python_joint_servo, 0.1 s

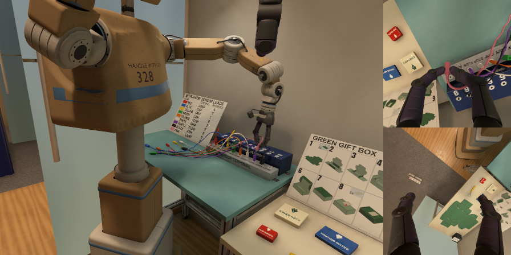R joints 151 5 146 70 59 76 116, 418 -399 1372, 0 0 -100, 0 100 0, 126, tips 0 -74 146, 0 74 147. L joints 97 21 -127 65 -60 27 81, 461 273 1010, -10 -8 -99, -56 83 -1, 6, tips 0 12 146, 0 -10 147. Torso joints 667. Base. Camera 413 -678 1352, -25 92 -29, 96 27 3
right.servo_j([2.641, 0.091, 2.554, 1.226, 1.022, 1.332, 2.019])
right.gripper.move(0.126)
right.move_thumb(0.000, -0.074, 0.146)
right.move_index(0.000, 0.074, 0.147)
left.servo_j([1.685, 0.358, -2.221, 1.129, -1.053, 0.467, 1.419])
left.gripper.move(0.006)
left.move_thumb(0.000, 0.012, 0.146)
left.move_index(0.000, -0.010, 0.147)
torso.move(0.667)
base.move(0.000, 0.000, 0.000)

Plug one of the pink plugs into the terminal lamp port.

right.servo_j([2.639, 0.088, 2.550, 1.228, 1.024, 1.325, 2.018])
left.servo_j([1.703, 0.429, -2.188, 1.317, -1.017, 0.140, 1.331])
left.gripper.move(0.000)
left.move_thumb(0.000, -0.006, 0.136)
left.move_index(0.000, 0.018, 0.131)
torso.move(0.669)
